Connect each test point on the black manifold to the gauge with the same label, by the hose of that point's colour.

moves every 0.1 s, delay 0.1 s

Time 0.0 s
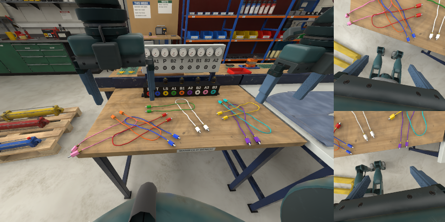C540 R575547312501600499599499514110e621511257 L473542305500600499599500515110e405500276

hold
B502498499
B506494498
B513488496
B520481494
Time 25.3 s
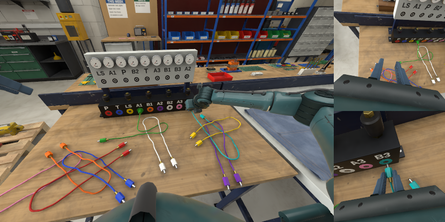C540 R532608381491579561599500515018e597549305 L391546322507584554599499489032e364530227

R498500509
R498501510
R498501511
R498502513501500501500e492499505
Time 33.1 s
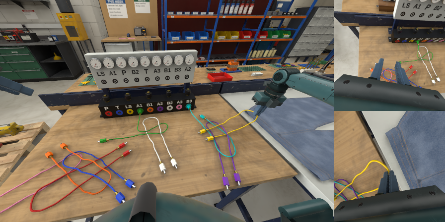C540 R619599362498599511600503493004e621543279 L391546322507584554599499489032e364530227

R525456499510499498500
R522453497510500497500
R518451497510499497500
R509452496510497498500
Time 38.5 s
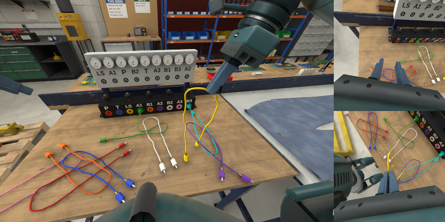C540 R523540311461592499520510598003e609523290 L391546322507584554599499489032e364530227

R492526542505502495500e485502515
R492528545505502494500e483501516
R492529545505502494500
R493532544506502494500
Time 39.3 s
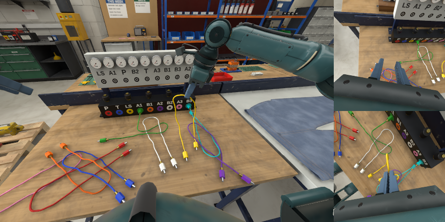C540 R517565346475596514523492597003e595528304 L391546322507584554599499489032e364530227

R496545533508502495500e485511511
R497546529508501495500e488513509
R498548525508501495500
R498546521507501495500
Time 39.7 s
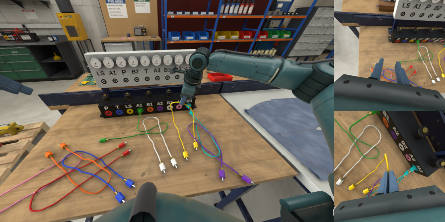C540 R515584360483596524524481595003e589534308 L391546322507584554599499489032e364530227

R499544519506501495500
R499539515505500495500
R500534511503500496500
R500528507502500496500
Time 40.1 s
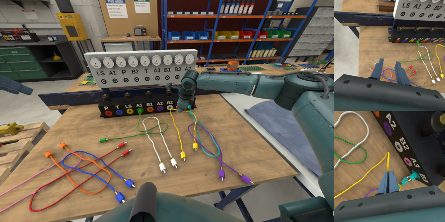C540 R514604368490594533523470593003e583543312 L391546322507584554599499489032e364530227

R500524505501500496500
R501518504
R501512503500500498500e495502502
R501506501
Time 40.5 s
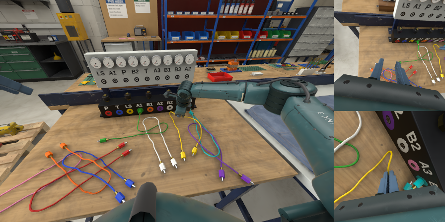C540 R514612370494594534522468592003e580546313 L391546322507584554599499489032e364530227

hold
hold
hold
R500500500500500500523
hold
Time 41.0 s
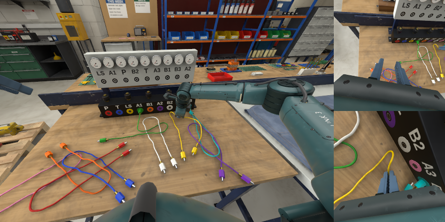C540 R514614371495594534521468592003e579545314 L391546322507584554599499489032e364530227

hold
hold
hold
hold
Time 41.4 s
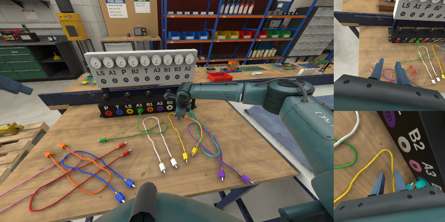C540 R514614371495594534521468592026e579545314 L391546322507584554599499489032e364530227

hold
hold
R499495499496500501500
R499489497491500503500
R498481495484499505500
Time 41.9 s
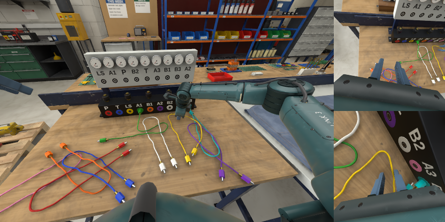C540 R514613370495595532521470593026e579545314 L391546322507584554599499489032e364530227

R497477491480496506500
R494478485482489506500
R493485480487481507500
R492493475493475508500
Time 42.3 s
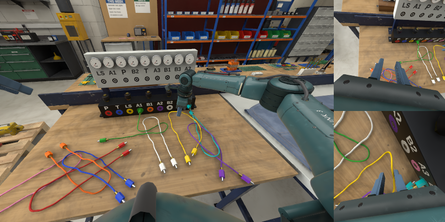C540 R513605367487599508516494599026e577544314 L391546322507584554599499489032e364530227

R492498471497471508500e514504495
R492499467498469508500e515504494
R493499466498469508500e511505496
R495499465496469508500e511506495
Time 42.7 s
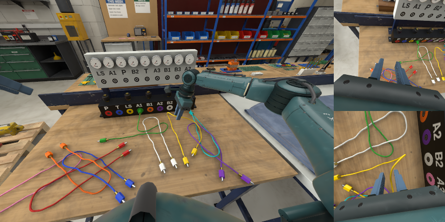C540 R509603355476597494476500597026e582546313 L391546322507584554599499489032e364530227

R497498463495469508500
R499498462495469507500
R501498461494468507500
R504497462493469506500
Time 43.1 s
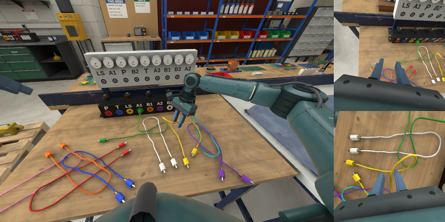C540 R508602340472593477436500577026e586548311 L391546322507584554599499489032e364530227

R506497462493469505500
R509497463492469504500
R511497463491469504500e498501501
R513496465491469503500
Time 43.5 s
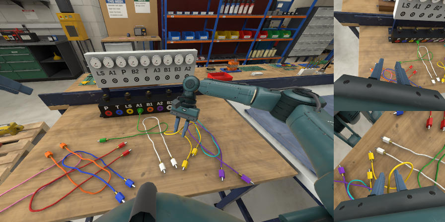C540 R511601324481588457409500541026e587552310 L391546322507584554599499489032e364530227

R516496467492469502500
R517499469492471501500
R516503474493474500500
R512509482495481499500
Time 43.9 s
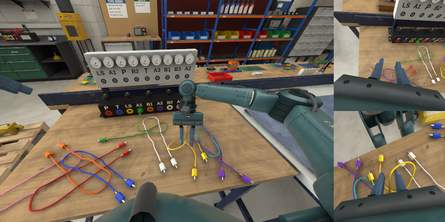C540 R517599310500582443400500499026e586552311 L391545322507584554599499489032e364530227

R507515490496488499500
R503514496
R501511499
hold
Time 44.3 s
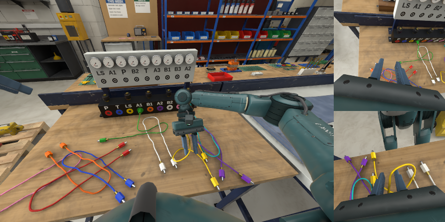C540 R520604305513578439402500479026e584556311 L391545322507584554599499489032e364530227

R500502500
hold
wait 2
R501496500
R505491501e505491499
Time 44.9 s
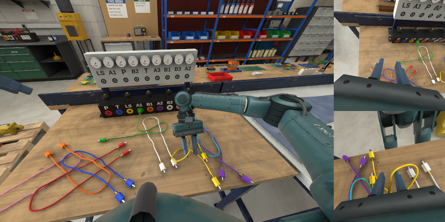C540 R520606305513579439402500479026e584556311 L391545322507584554599499489032e364530227

R514487502e512480497
R524486504500501500500e519480493
R533491505e527489487
R537498505500501500500e529496484
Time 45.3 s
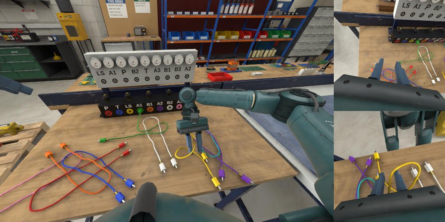C540 R528601306512579439402500480026e591550308 L391546322507584554599499489032e364530227

R530508504500501500500e522499487
R519513503e512503492
R508512502
R502509500
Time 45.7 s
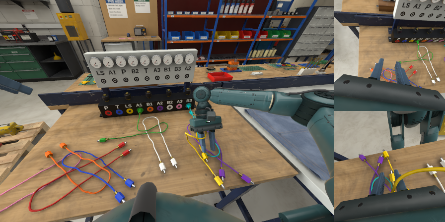C540 R538603307511579439402500481026e597550304 L391545322507584554599499489032e364530227

hold
R499502500
hold
R500500500
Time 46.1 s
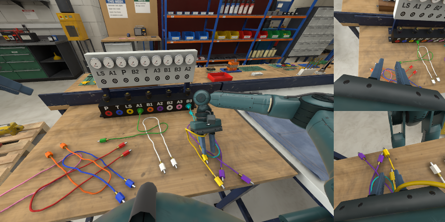C540 R538606307511579439402500481026e597552304 L391546322507584554599499489032e364530227

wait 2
R499503501501501500500
R498507501501502500500
R497512502500503500500
R496515502500503500500
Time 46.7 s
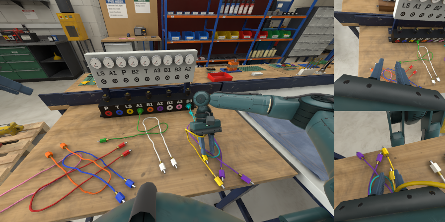C540 R538608308510579440401500483026e597552304 L391546322507584554599499489032e364530227

R497517501500502500500
R498517501500501500500
R499513500
R500508500
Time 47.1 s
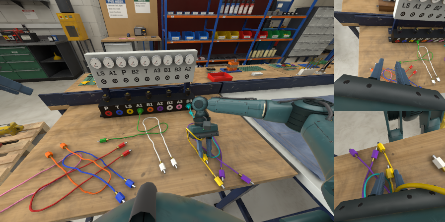C540 R537615308509579439401500486026e596556305 L391546322507584554599499489032e364530227

R500505500
R500504500500500500474
hold
hold
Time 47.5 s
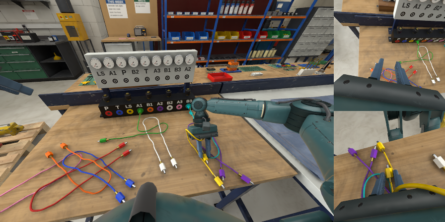C540 R537615309509579439401500486020e595556305 L391546322507584554599499489032e364530227

hold
hold
hold
R501499500
R500492500
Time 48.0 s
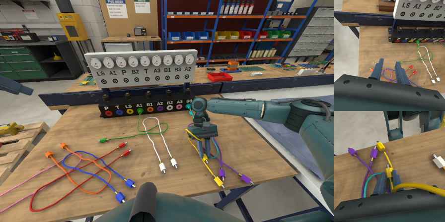C540 R537615309509579439401500486019e595556305 L391546322507584554599499489032e364530227

R499479500501501500500
R497468500500503500500e503485500
R489465502500508500500e500483502
R479467504500515500500
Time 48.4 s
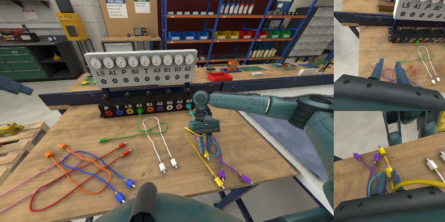C540 R536606308507579439401500489018e597553305 L391546322507584554599499489032e364530227

R467473507500523500500
R458479509500529500500
R454486511500533500500
R454490513501534500500e494494504
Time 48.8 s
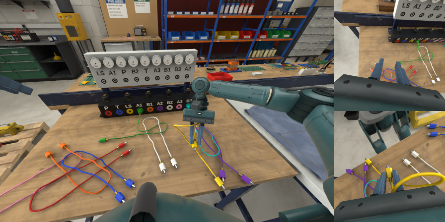C540 R521595311486579440403500523018e595548306 L391546322507584554599499489032e364530227

R454493515501534500500
R455495516501534500500
R456496518501534500500
R458497519501534500500e493494504
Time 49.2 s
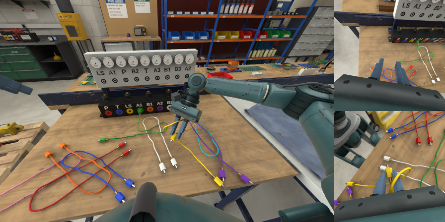C540 R502592317460579454425500567018e592547308 L391545322507584554599499489032e364530227

R459498520501534500500e491491505
R460498521501534500500e488490506
R462499522501534500500e485490507
R464499523501534500500e483484507
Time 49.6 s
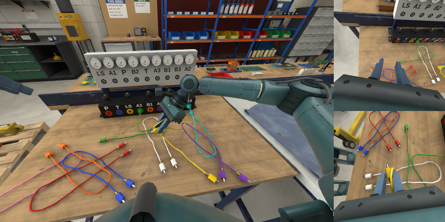C540 R485591326443579479465500594018e587544310 L391546322507584554599499489032e364530227

R465500523501534500500e477479508
R467501523501534500500
R469501523501534500500
R471501523501534500500
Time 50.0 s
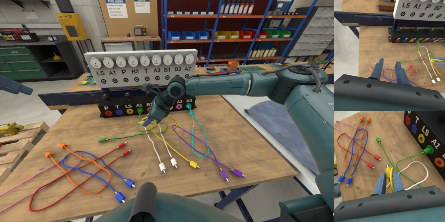C540 R469591336440579511518500598018e575534314 L391546322507584554599499489032e364530227

R472501523501534500500
R473502522500535500500
R475502521500535500500e452490502
R477503519501535500500
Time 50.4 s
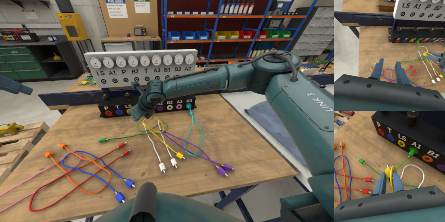C540 R459592344450580534557500582018e561530316 L391546322507584554599499489032e364530227

R478503517501535500500
R479505516500534501500
R480507515500533501500
R482511515500531500500e447513488
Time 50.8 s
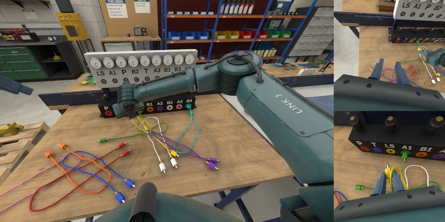C540 R450594351472580554589500546018e540530315 L391546322507584554599499489032e364530227

R485516517501525500500e454517487
R489522521501518500500e464523488
R493524524500509500500e475524491
R496522524500503500500
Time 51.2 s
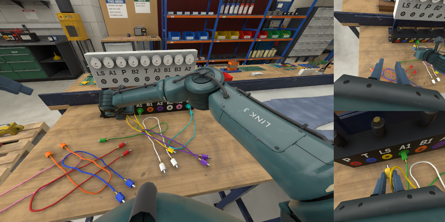C540 R444602359492580560599500514018e521537310 L391546322507584554599499489032e364530227

R498515517
R499509510
R499504505
hold
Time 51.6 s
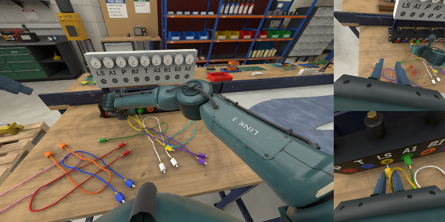C540 R443607366492580560599500514018e516544308 L391546322507584554599499489032e364530227

hold
hold
hold
R500500502500501500500
R500501504500502501500
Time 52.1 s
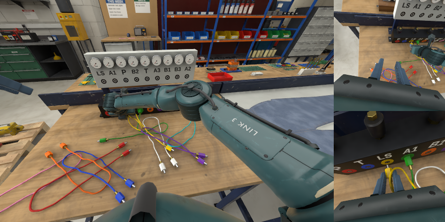C540 R443607366492580560599500514018e516544308 L391546322507584554599499489032e364530227

R499501506
R499501508500501500500
R498500510
R498501511501500500500
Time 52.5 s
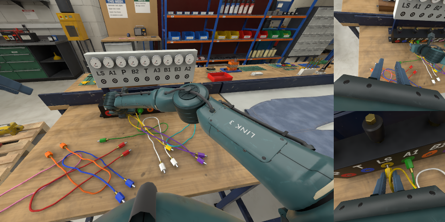C540 R442608369493580560599500511019e514546307 L391546322507584554599499489032e364530227

R498502514
R498502515503499501500
R499501516
R499501518
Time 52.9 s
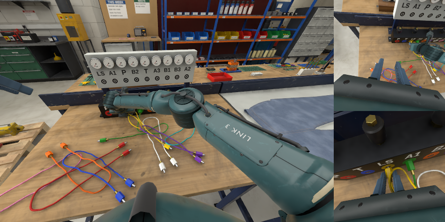C539 R442608371493580559599500511018e511549306 L391545322507584554599500489032e364530228

R499501518504500501500
R499501517
hold
hold
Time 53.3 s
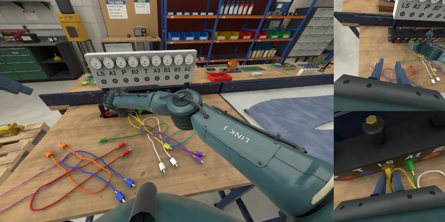C539 R441608372494580559599499511018e510549305 L391545322507584554599500489032e364530228

R499501517
R499501518
R498502518
R498502518
R499502518505499502500
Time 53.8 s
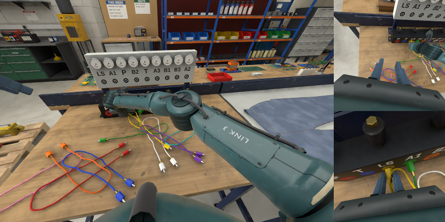C539 R441608372494580559599499511019e509550305 L391545322507584554599500489032e364530228

hold
hold
R499501511
R500500506503500502500
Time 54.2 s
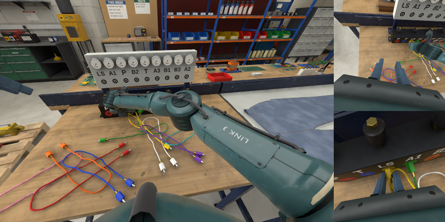C539 R441608372494580560599499511018e510549306 L391545322507584554599500489032e364530228

R500499501501500501500
R501498498500500501500
R500498497
hold
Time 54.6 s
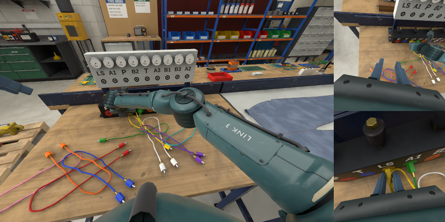C540 R442608371493580560599500512018e512548306 L391546322507584554599499489032e364530227

hold
R500498497500500500514
hold
R501499498
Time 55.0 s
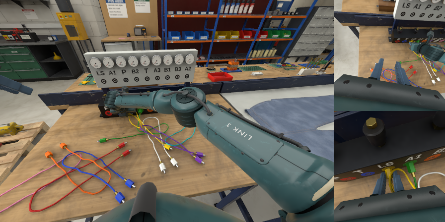C540 R442608371492580560599500512028e513548306 L391546322507584554599499489032e364530227

hold
hold
hold
hold
